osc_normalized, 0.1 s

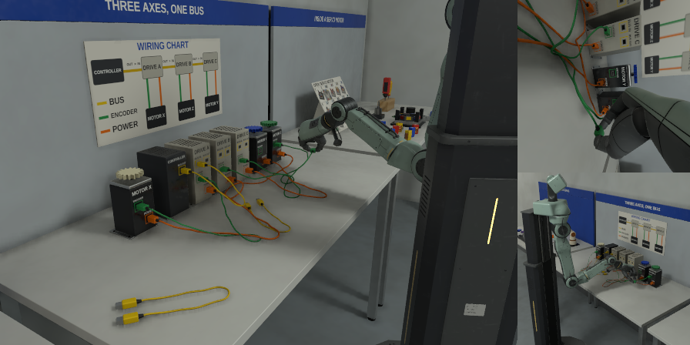R 501 361 98, 67 -15 -73, 22 98 0, 6, tips 19 39 148, 21 74 150, 8 54 76, -13 52 67. Base. Camera -1031 438 521, 94 8 -32, 9 -100 0

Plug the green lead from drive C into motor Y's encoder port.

[-0.028, 0.074, 0.030, -0.004, 0.010, 0.181, 1.00, -0.002, 0.014, -0.006, -0.001, -0.012, -0.005, 0.000, 0.000, 0.000, 0.000, 0.000, 0.000, 0.000, 0.000, 0.000]
